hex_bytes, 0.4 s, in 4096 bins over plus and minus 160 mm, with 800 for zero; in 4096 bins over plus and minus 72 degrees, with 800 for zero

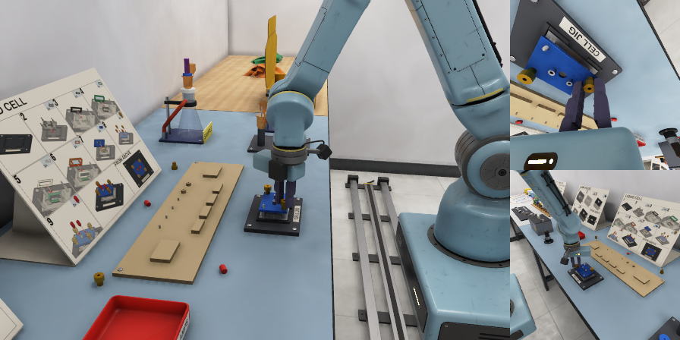R 68 400 766, 1 100 0, 74 0 -67, 15. Base. Camera 459, 0 40 92, 100 -1 0

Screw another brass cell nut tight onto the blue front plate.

7C67DE8017F87F8D72EE4800800800
